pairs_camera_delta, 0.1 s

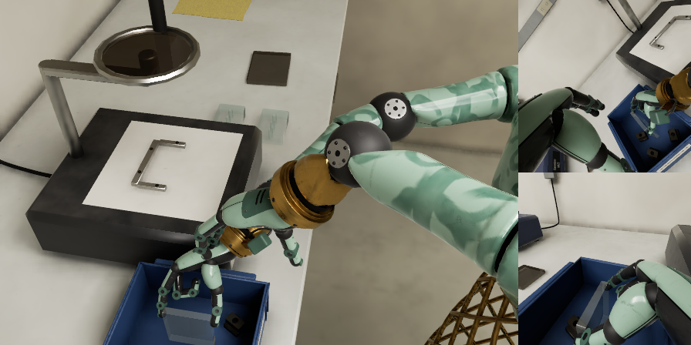R -101 201 721, -13 99 0, -98 -13 14, 44, tips 13 1 105, 12 77 105, 5 37 54. L -8 89 570, 1 71 70, 98 13 -14, 81, tips 13 10 103, 18 -89 104, 3 -89 105. Camera 723, -1 -71 -70

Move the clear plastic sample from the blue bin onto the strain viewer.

R: position x=-1 y=-17 z=-14 rotation rx=+1.0 ry=-1.0 rz=+0.2 grip=-15 thumb thumb_x=+1 thumb_y=+22 thumb_z=-1 index index_x=+1 index_y=-21 index_z=-1 middle middle_x=+0 middle_y=+1 middle_z=-2 | L: position x=+0 y=+0 z=+0 rotation rx=+0.0 ry=+0.0 rz=+0.0
